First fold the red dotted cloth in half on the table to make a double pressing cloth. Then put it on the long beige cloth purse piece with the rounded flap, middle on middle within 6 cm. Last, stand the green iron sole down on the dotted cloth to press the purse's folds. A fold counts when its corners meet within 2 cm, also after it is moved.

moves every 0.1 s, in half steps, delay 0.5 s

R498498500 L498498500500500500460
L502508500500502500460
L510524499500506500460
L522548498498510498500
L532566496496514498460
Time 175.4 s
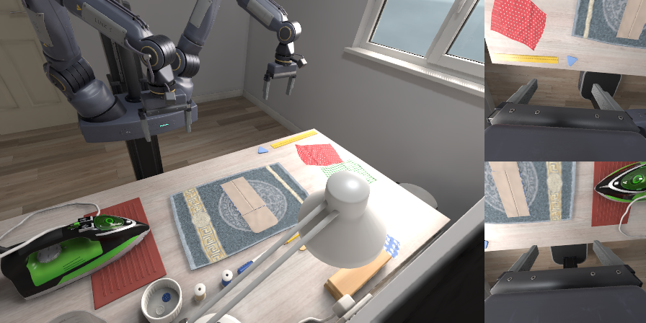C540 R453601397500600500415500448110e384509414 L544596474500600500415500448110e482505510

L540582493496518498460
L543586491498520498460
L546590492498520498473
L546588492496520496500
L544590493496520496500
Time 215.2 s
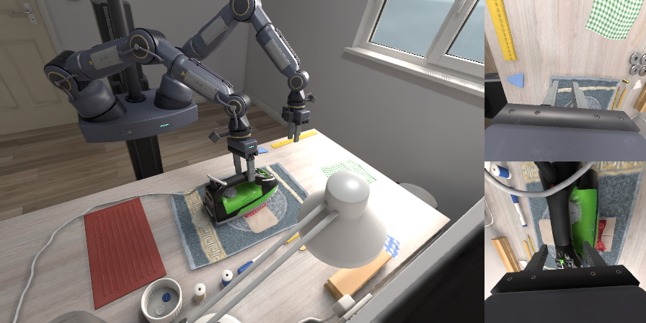C540 R514635389517594471451534580070e435551434 L564630446510598481548479415026e504523488

R496498500500500498460
R496498502500500500490
R496498500500500500490
R496498500500500500490
hold
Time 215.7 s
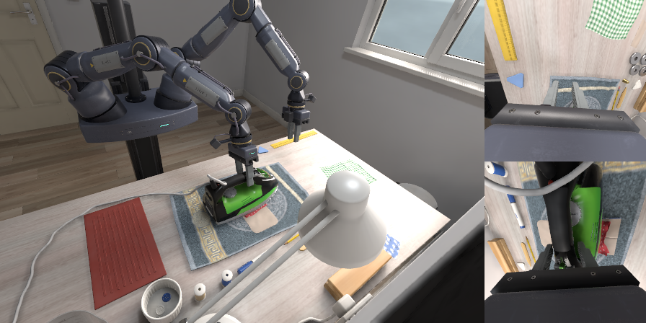C540 R514637388518594471451534580043e436553433 L564630447510598481548479415026e504523488

R496496500
R496480500
R496464504
R495458518
R492462533
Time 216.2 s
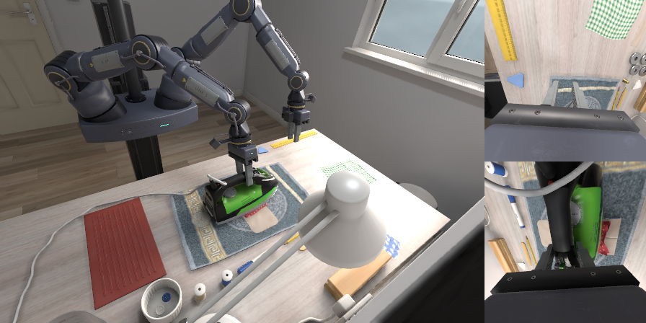C540 R514637388518594471451534580043e436553433 L564630446510598481548479415026e504523488

R489480535
R490504523
R495518510
R496518504
R496504502
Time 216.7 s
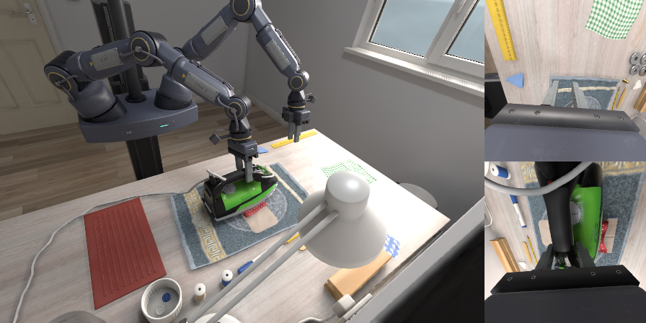C540 R513633391517594471451534580043e435549436 L564630446510598481548479415026e504523488

R496502500500500498527
hold
R496502500
hold
hold
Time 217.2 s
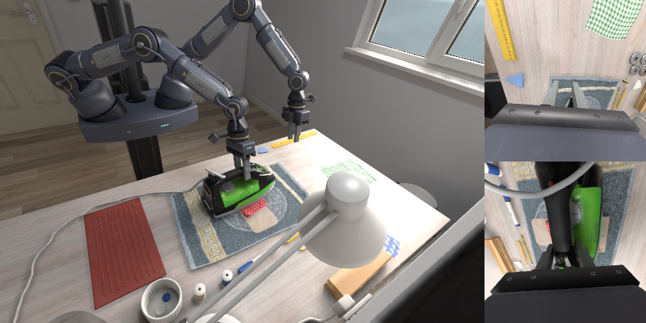C540 R513637394518594471451534580043e435549438 L564630446510598481548479415026e504523488

hold
hold
hold
hold
hold
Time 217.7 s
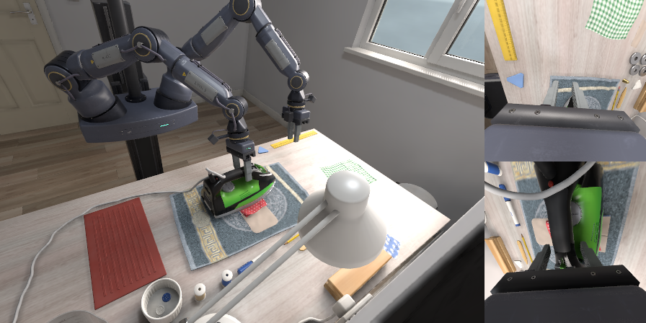C540 R513637394518594471451534580071e435549437 L564630447510598481548479415026e505523488

hold
R497482508
R495464514
R492442523
R488432527
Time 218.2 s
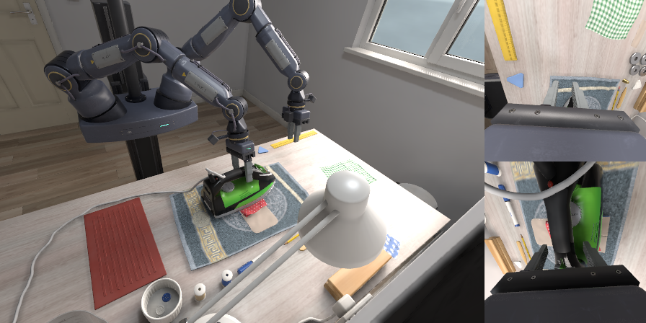C540 R512638394518594471451534580070e435549437 L564630446510598481548479415026e505523488

R481424536
R471424544
R462428551e462434527
R458438549e462440525
R465454539e470456522
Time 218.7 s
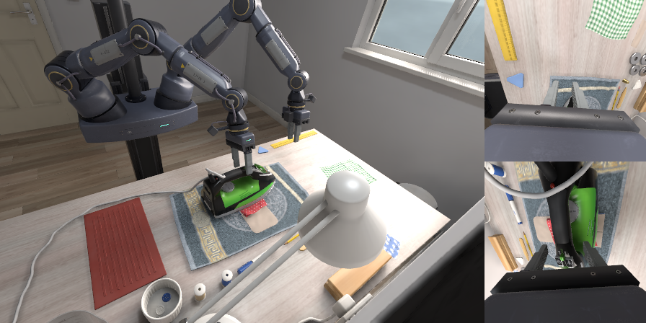C540 R512628398518594471451534580070e433542441 L564630447510598481548479415026e505523488

R474468528502500502500e479472518
R485482515e491488509
Re498498502
R496498502
hold
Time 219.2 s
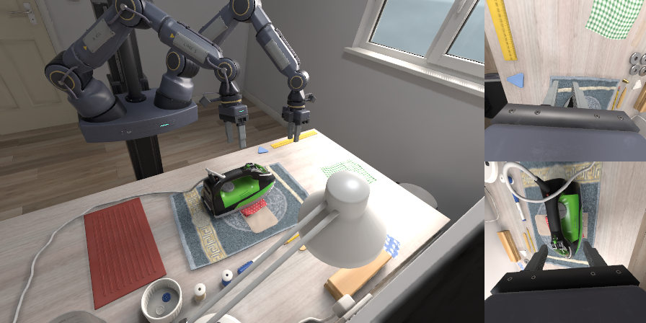C540 R503611410518594471451535580070e423526448 L564630447510598481548479415026e505523488

hold
hold
hold
hold
hold
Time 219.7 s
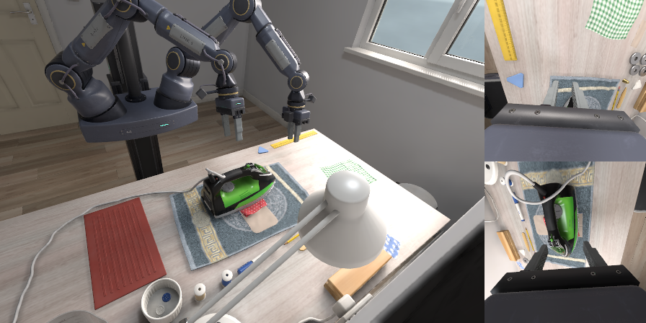C540 R502609411517594472451533580070e422524449 L564630446510598481548479415026e505523488

hold
hold
hold
hold
hold
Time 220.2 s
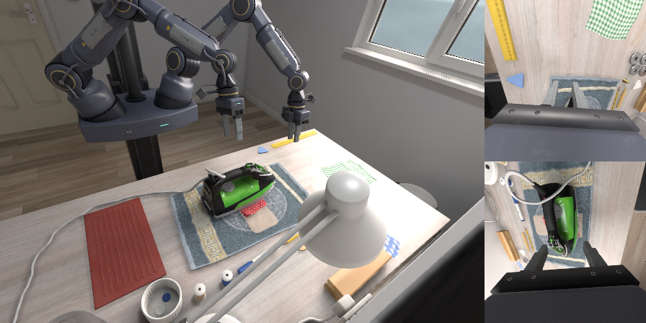C540 R502609411517594472451533580070e422524449 L564630447510598481548479415026e505523488

done
